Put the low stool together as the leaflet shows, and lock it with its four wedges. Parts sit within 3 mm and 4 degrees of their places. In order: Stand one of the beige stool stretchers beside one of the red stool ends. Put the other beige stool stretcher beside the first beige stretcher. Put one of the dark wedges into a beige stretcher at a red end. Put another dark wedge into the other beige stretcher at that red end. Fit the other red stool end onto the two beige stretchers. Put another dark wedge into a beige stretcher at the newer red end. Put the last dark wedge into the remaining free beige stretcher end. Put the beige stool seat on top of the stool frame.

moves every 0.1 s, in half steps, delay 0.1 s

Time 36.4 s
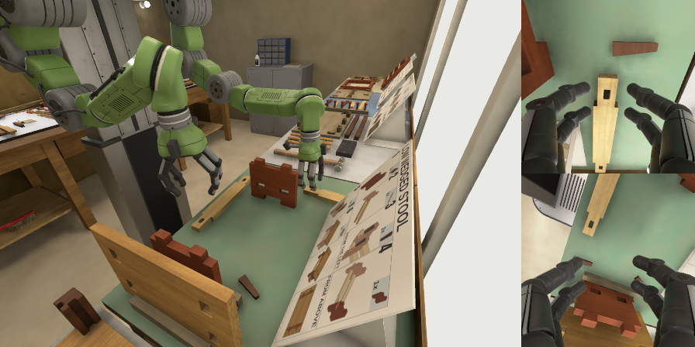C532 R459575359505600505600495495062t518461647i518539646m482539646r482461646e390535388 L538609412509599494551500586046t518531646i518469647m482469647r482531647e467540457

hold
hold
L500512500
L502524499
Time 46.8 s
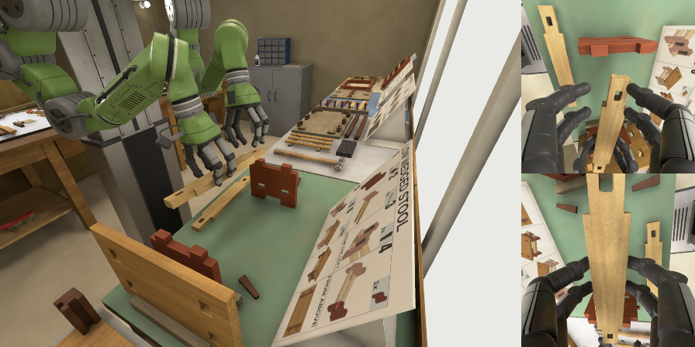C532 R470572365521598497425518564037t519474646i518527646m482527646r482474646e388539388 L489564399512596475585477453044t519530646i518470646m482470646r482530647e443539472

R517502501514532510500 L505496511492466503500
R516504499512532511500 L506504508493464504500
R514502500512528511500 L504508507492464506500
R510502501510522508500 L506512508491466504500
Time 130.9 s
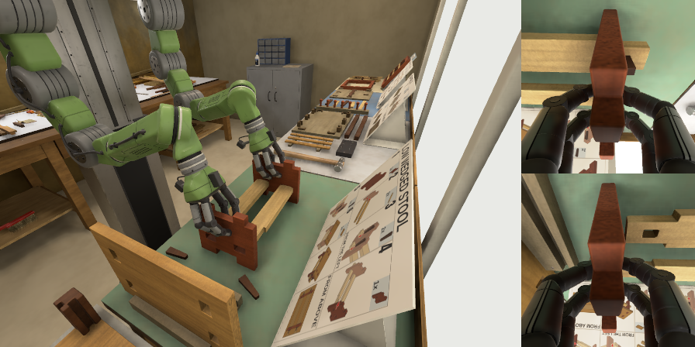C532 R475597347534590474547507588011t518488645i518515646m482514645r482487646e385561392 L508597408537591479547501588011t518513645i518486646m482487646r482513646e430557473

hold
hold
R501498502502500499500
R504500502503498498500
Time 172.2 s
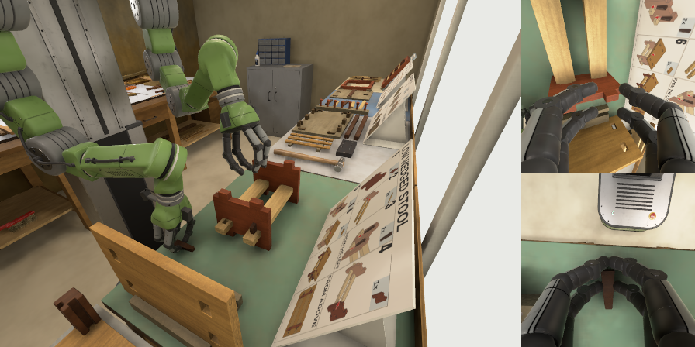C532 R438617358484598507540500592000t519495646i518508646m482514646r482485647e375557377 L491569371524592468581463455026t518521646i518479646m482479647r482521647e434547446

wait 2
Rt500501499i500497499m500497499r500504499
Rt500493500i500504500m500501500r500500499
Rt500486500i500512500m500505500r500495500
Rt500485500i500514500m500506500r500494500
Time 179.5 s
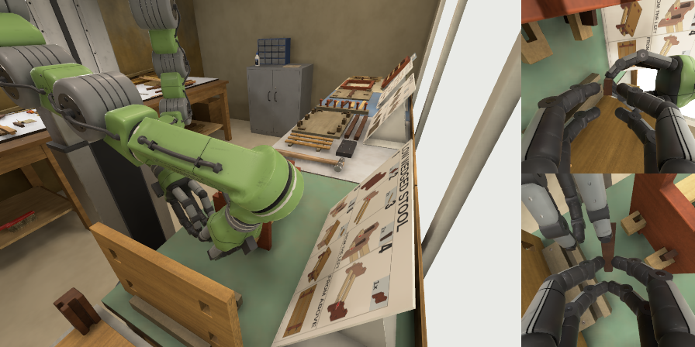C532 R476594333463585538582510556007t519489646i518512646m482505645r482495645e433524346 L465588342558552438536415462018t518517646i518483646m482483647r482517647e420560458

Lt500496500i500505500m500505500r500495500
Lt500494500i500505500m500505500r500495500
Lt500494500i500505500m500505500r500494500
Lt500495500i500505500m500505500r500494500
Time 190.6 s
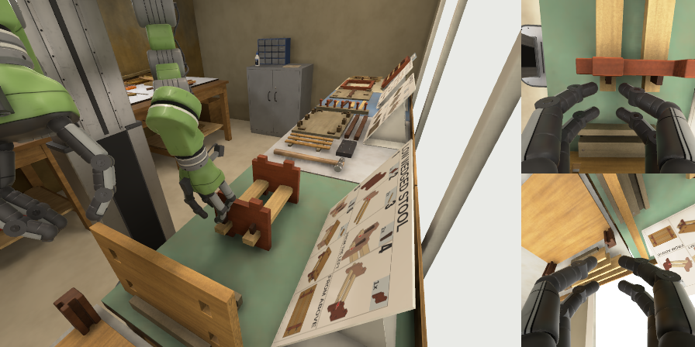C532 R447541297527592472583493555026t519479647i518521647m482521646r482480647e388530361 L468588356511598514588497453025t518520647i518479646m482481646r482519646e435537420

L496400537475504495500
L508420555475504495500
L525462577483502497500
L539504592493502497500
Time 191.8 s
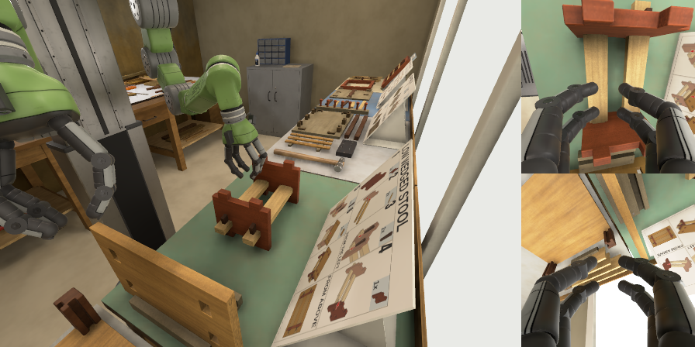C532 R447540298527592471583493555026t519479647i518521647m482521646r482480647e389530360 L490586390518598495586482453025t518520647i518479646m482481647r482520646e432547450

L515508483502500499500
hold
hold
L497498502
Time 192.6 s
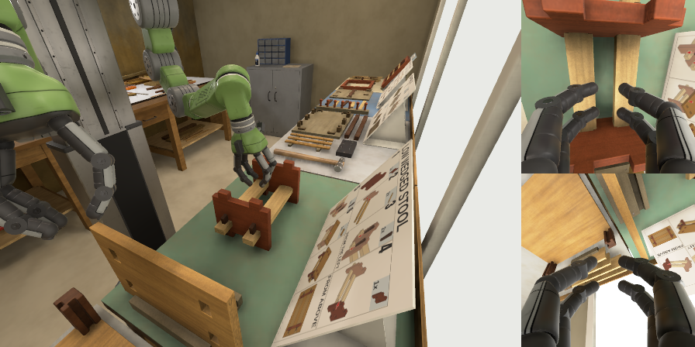C532 R446541298526592471583493555026t519479647i518521647m482521646r482480647e388530361 L494589387519598497586482452025t518520647i518479646m482481647r482520646e434547447

B470503499
B481502499
hold
hold
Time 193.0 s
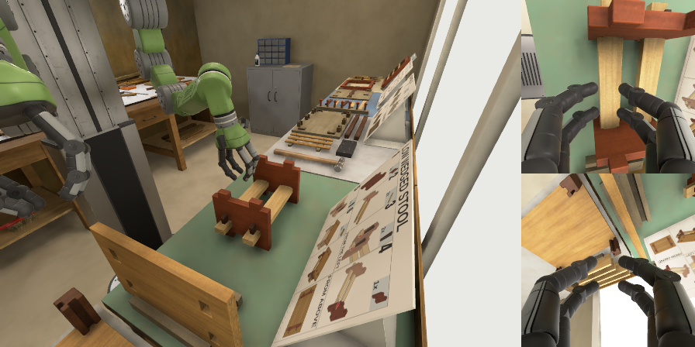C532 R433539306527592471584493554026t519479647i518521647m482521646r482480647e378530368 L482587395520598496586481452025t518520647i518479646m482481647r482520646e424547454

hold
hold
hold
hold
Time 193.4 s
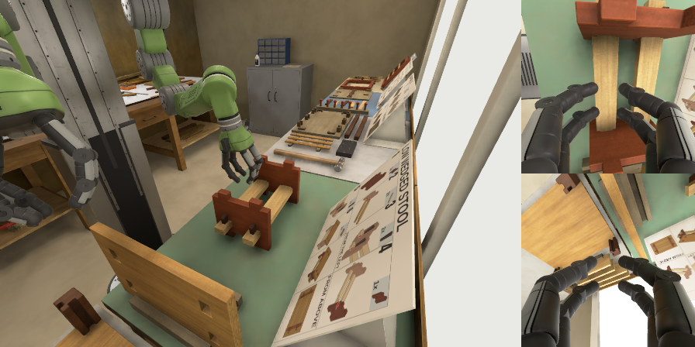C532 R438542303526592472584493555026t519479647i518521647m482521646r482480647e378530367 L486590392518598497586482452025t518520647i518479646m482481647r482520646e425547453

hold
hold
hold
R513516501501492502500t500499500r500499500 L513488508500500500500
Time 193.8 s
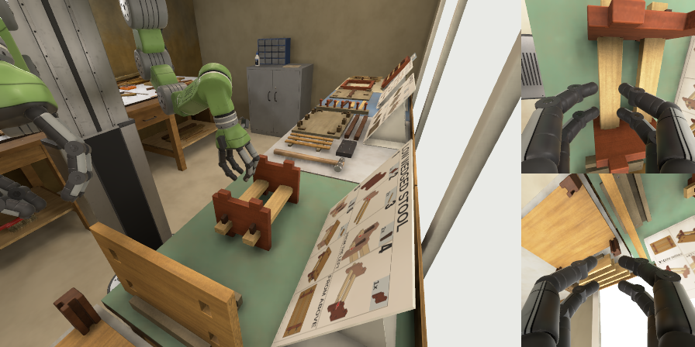C532 R435540305527592471584493554026t519479647i518521647m482521646r482480647e378530367 L483588394519598496586481452025t518520647i518479646m482481647r482520646e425547453

R514528507499484503500t500496500i500504500m500504500r500495500 L521470524499500496500
R518542517499476506500 L530450542498500494500
R522550522500470507500r500497500 L538440557497500492500
R526558521500464507500 L549444566499500491500
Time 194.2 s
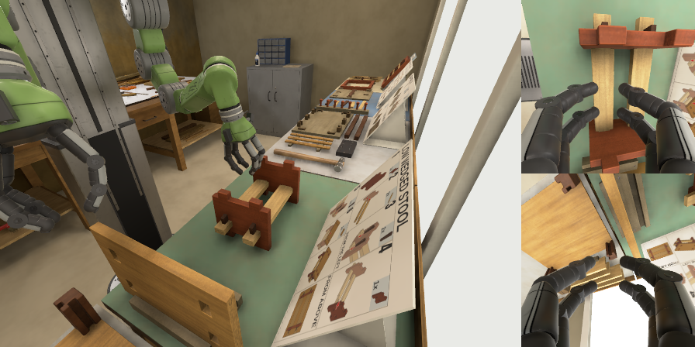C532 R439546305527593474578495563032t519476647i518524647m482523647r482476647e378532368 L488583398521598496585479452025t518520647i518479646m482481647r482520646e425546455

R529562522500464507500 L557452570499500491500
R531562518500466507500 L563462573499500491500
R530556516499468506500 L564470575499500491500
R521542513498474504500 L564480578499500491500
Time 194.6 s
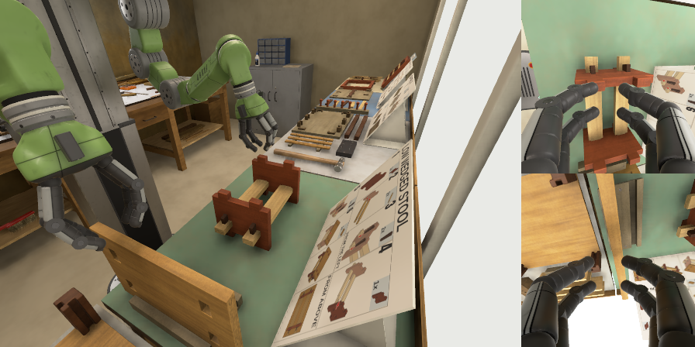C532 R445559310527595482559499581034t519475647i518525647m482525647r482475647e379537369 L500572412527596494584473453025t518520647i518479646m482481647r482520646e427543459

R512526511499482503500 L562486579499500491500
R503512508 L563490580499500491500
R498504504500498500500 L562492579499498491500
L560496575498498489500
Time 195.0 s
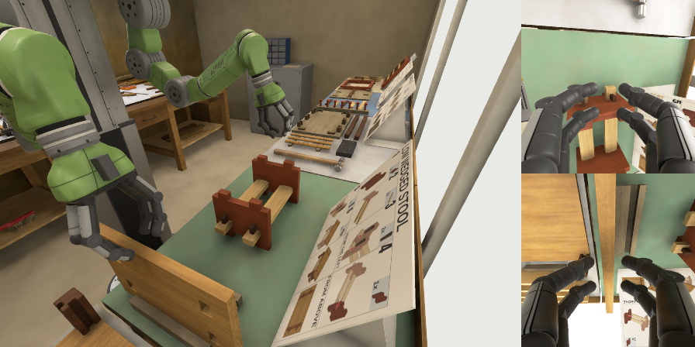C532 R448566312527595485547500588034t519475647i518525647m482525647r482475647e380539369 L514569429533594492582468453025t518520647i518479646m482481647r482520646e430543463

L555498569498500489500
L543502553500500493500
L529502536501500494500
L512500518
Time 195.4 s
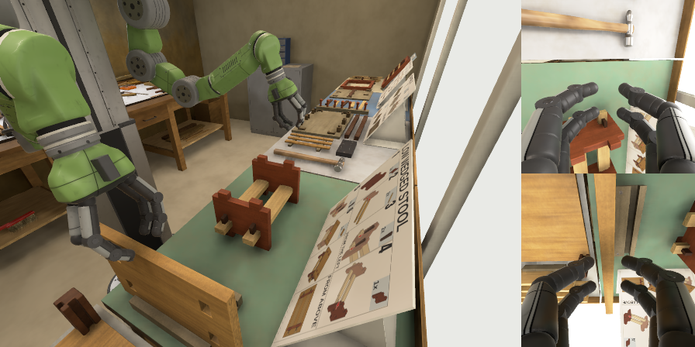C532 R448566312527595485547501588034t519475647i518525647m482525647r482475647e380539369 L527569444538592491580462453025t518520647i518479646m482481647r482520646e435544466

hold
hold
L497500499
R498498501
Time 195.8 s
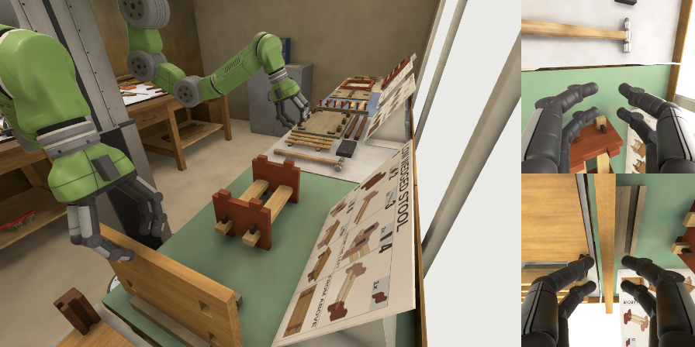C532 R448566312527595485547501588034t519475647i518525647m482525647r482475647e380539369 L528569445539592491580461453025t518520647i518479646m482481647r482520646e435544466

hold
hold
L497500499
hold
hold
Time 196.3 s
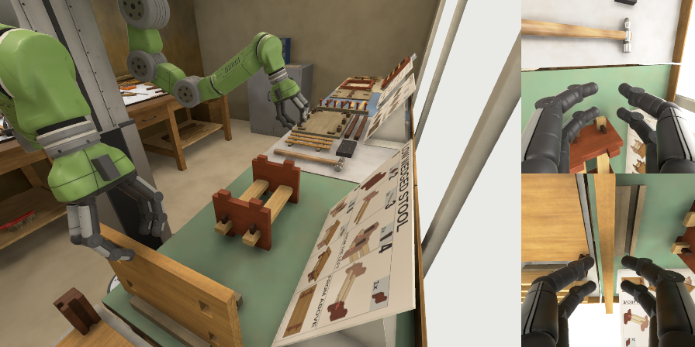C532 R448566312527595485547501588034t519475647i518525647m482525647r482475647e380539369 L528570445539592491580461453025t518520647i518479646m482481647r482520646e435544466

hold
R500516500
R502536496
R509556492
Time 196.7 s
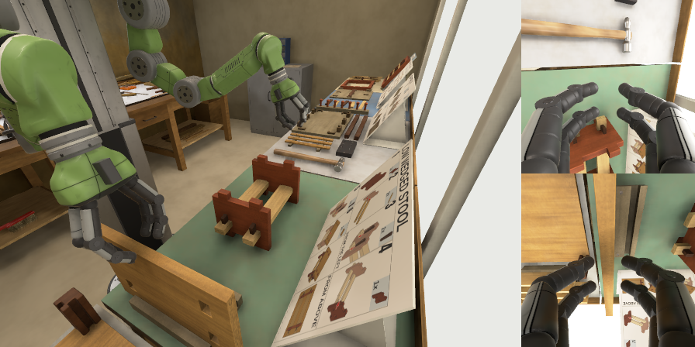C532 R449569312527595485547500588034t519475647i518525647m482525647r482475647e380539369 L528569445539592491580461453025t518520647i518479646m482481647r482520646e435544466

R515566490 L498498501
R518564491
R514556493
R511544495
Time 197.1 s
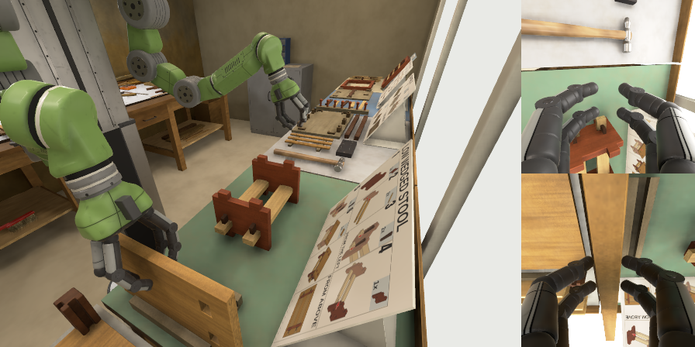C532 R452582310526595486547500588034t519475647i518525647m482525647r482475647e380544368 L528569445539592491580461453025t518520647i518479646m482481647r482520646e435544466

R508530497
R502514499
hold
hold
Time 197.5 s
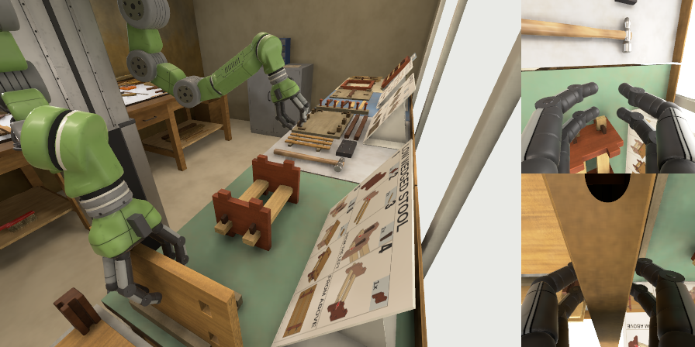C532 R454588309527595485547500588034t519475647i518525647m482525647r482475647e381546368 L528569445539592491580461453025t518520647i518479646m482481647r482520646e435544466

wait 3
Rt500506500i500494500m500495500r500505500
hold
Rt500506500i500494500m500495500r500505500
Rt500506500i500494500m500495500r500505500
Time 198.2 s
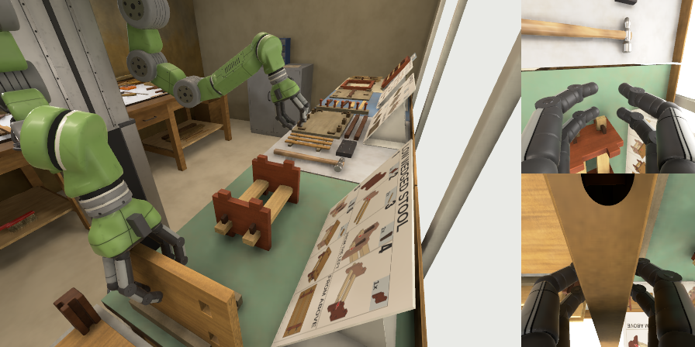C532 R454588309527595485547501588024t519481647i518520647m482521647r482479647e381546368 L528569445539592491580461453025t518520647i518479646m482481647r482520646e435544466

Rt500506500i500494500m500495500r500505500
Rt500506500i500494500m500495500r500505500
Rt500501500i500499500m500495500r500505500
Rm500500499r500505500
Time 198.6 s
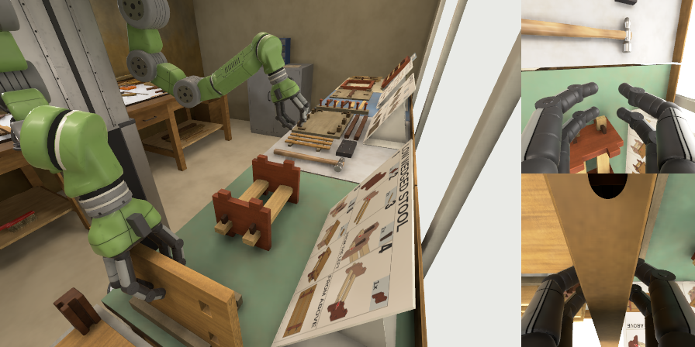C532 R454588309527595485547501588015t519485648i518516648m482516647r482485647e381546368 L528569445539592491580461453025t518520647i518479646m482481647r482520646e435544466

Rt500509496i500488495m500491496r500509496
Rt500522490i500470486m500473487r500526487
Rt500531482i500457473m500459475r500539474
Rt500533479i500454468m500456470r500542470
R498486501m500457471
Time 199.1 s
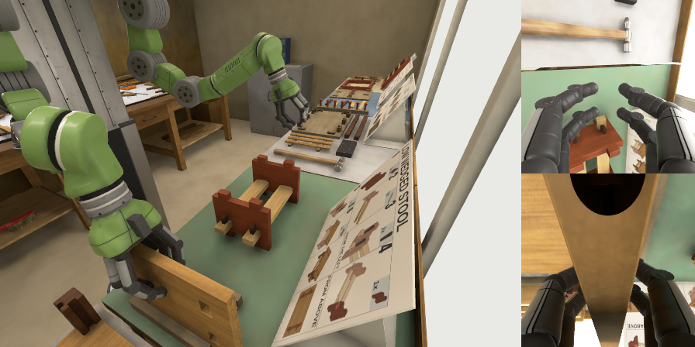C532 R454588309527595485547501588011t519488646i518515647m482514646r482487646e381546368 L528569445539592491580461453025t518520647i518479646m482481647r482520646e435544466

R498466501
R503444508495498496500
R507430522489492495500
R510442537481486493500
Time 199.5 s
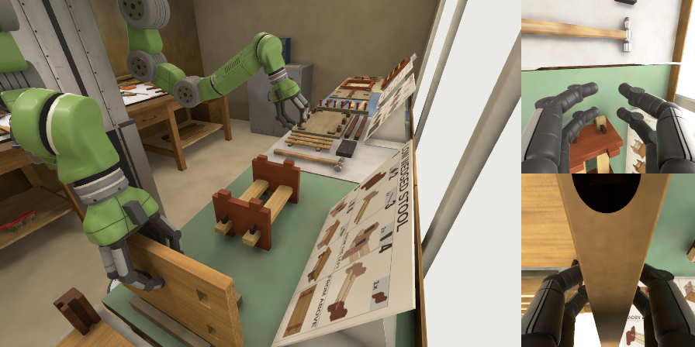C532 R454581310528595484546502589011t519488646i518515647m482514646r482487646e381545368 L528569445539592491580461453025t518520647i518479646m482481647r482520646e435544466

R515464548474482493500e475506538
R517482554471480493500e465512545
R518486553472478490500e463514542
R518486553471476488500
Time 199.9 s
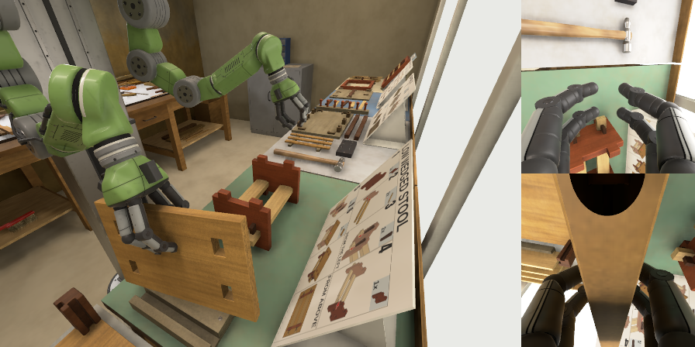C532 R459574321537587469532519593011t519488646i518515647m482514646r482487646e374547378 L528569445539592491580461453025t518520647i518479646m482481647r482520646e435544466

R518486553469478489500
R517488551470478491500
R515488552472478490500
R515488552472476490500
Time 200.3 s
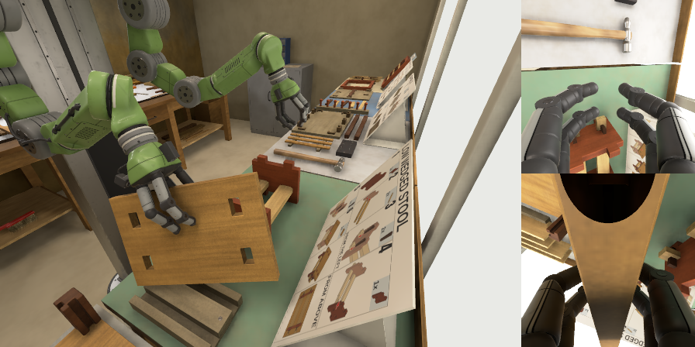C532 R463572331549576458519538591011t519488646i518515647m482514646r482487646e365550384 L528569445539592491580461453025t518520647i518479646m482481647r482520646e435544466

R517490551470476491500
R517490551469478489500
R518490553469478489500
R517494551472478490500
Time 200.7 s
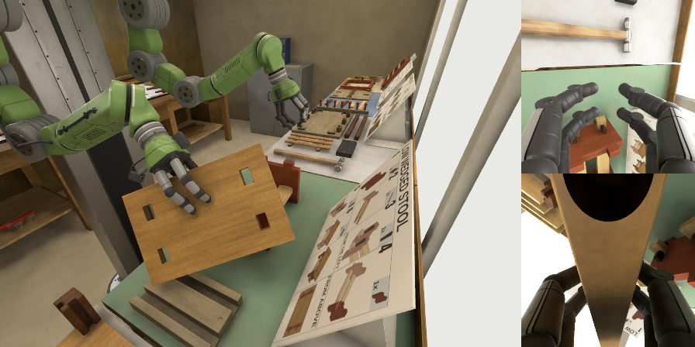C532 R468570342561562451507557582011t519488646i518515647m482514646r482487646e356552386 L528569445539592491580461453025t518520647i518479646m482481647r482520646e435544466

R517494551472476490500
R515496552469476489500
R518496553469478489500
R517496551472478490500
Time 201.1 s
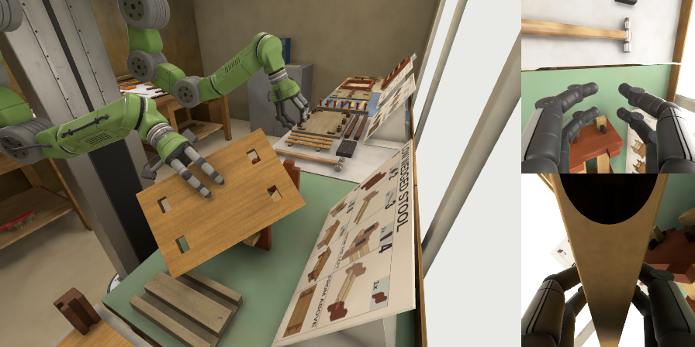C532 R472570351572549451500571570011t519488646i518515647m482514646r482487646e352554386 L528569445539592491580461453025t518520647i518479646m482481647r482520646e435544466

R518496553469476489500
R517500551469476489500
R517500551469478489500
R518500548470478491500
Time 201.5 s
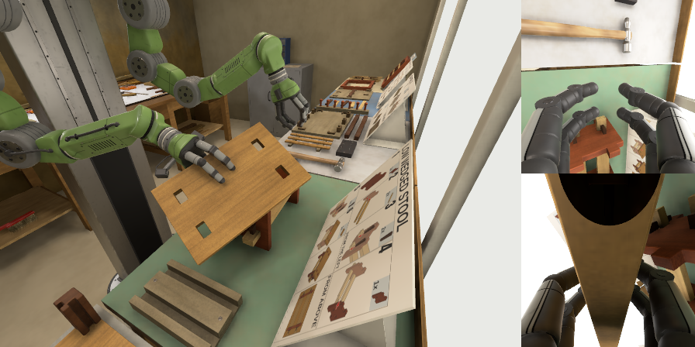C532 R478569364584531455495587550011t519488646i518515647m482514646r482487646e348556384 L528569445539592491580461453025t518520647i518479646m482481647r482520646e435544466

R518500548470476491500t499532481
R518502548471476488500
R517504547471478488500
R518502548469478489500
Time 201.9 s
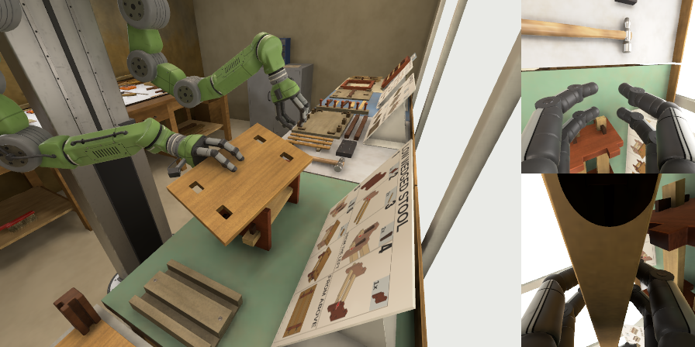C532 R482570373592518464494595531011t519488646i518515647m482514646r482487646e348558383 L528569445539592491580461453025t518520647i518479646m482481647r482520646e435544466

R518502548470478491500
R518504548470478491500
R518510545472478490500
R513522537477482491500
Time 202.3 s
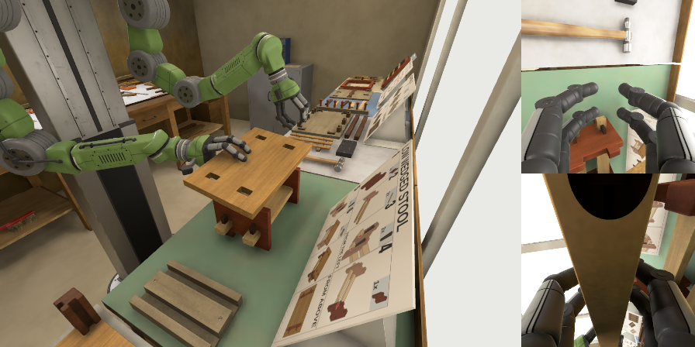C532 R487571384597505477497600509011t519488646i518515647m482514646r482487646e350560383 L528569445539592491580461453025t518520647i518479646m482481647r482520646e435544466

R506530520487490494500
R500526507
R498512501
hold
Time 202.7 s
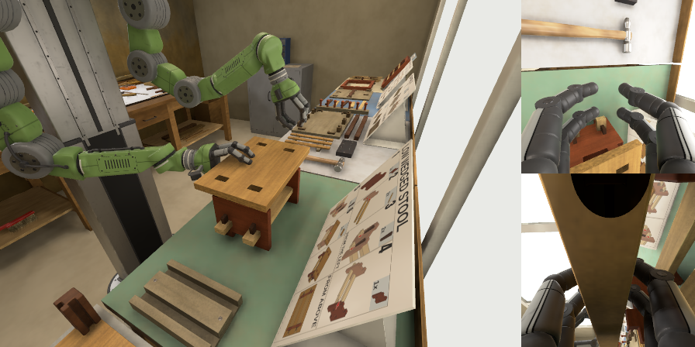C532 R488577388599501483499600500011t518488646i518515647m482514646r482487646e352563383 L528570445539592491580461453025t518520647i518479646m482481647r482520646e435544466

hold
R496496501499500498500
hold
R498502501498500497500
R500512500497500495500
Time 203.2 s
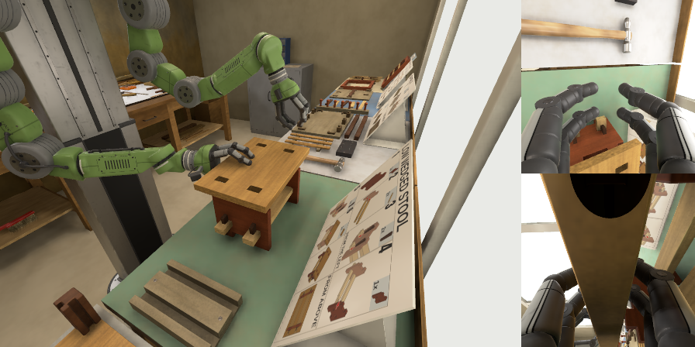C532 R488577388599501483499600500011t518488646i518515647m482514646r482487646e352563383 L528569445539592491580461453025t518520647i518479646m482481647r482520646e435544466

R498520501497500495500
R497518499497500495500
R497512499
R497510499
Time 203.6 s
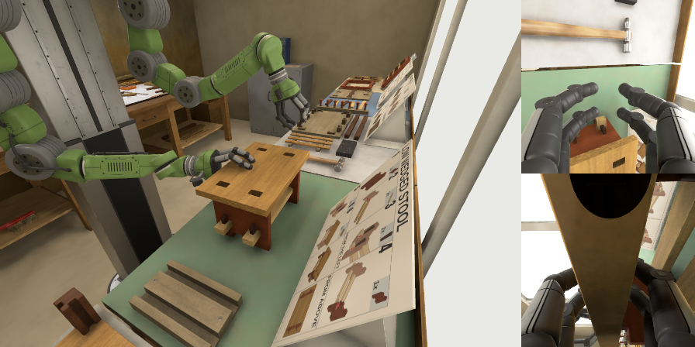C532 R488581388599498483502600498011t518488646i518515647m482514646r482487646e353564384 L528570445539592491580461453025t518520647i518479646m482481647r482520646e435544466

R498506501
hold
hold
hold
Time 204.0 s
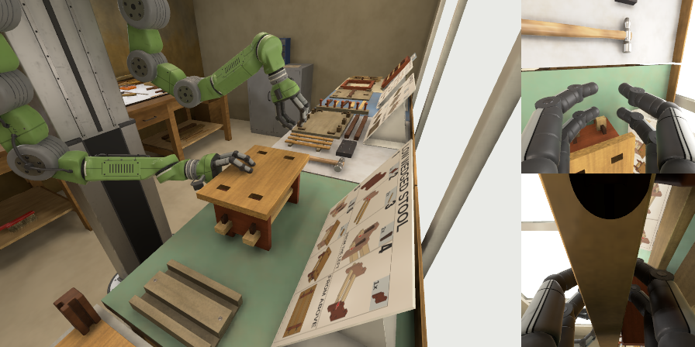C532 R489583388599497483502600498011t518488646i518515647m482514646r482487646e354564384 L528570445539592491580461453025t518520647i518479646m482481647r482520646e435544466

hold
R496496501
R494496499
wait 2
R496502501
R496508501
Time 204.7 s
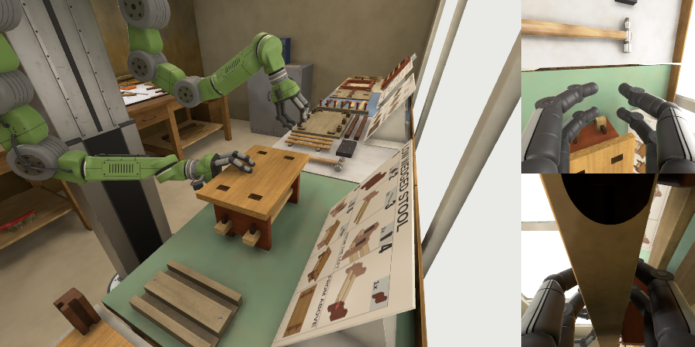C532 R488584388598497483502600498011t518488646i518515647m482514646r482487646e354564384 L528570445539592491580461453025t518520647i518479646m482481647r482520646e435544466

R496514501
R496512501
R496506501
hold
